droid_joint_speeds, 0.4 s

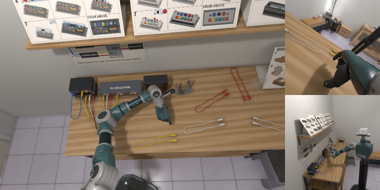R joints 50 43 110 82 -100 -92 107, -59 -624 67, -19 -13 -97, -59 81 1, 54, tips 15 -1 124, 15 94 125, 7 44 74, -10 40 66, -21 39 59. Torso joints 744. Base. Camera -179 -245 1276, 25 -34 -91, -90 -42 -10

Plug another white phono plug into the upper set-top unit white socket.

[0.00, -0.01, -0.01, 0.01, 0.00, 0.00, 0.00, 0.44, 0.000, 0.000, 0.000, 0.000, 0.000, 0.000, 0.000, 0.000, 0.000, 0.000, 0.000, 0.000, 0.000, 0.000, 0.000, 0.000, -0.276, -0.118, 0.004]
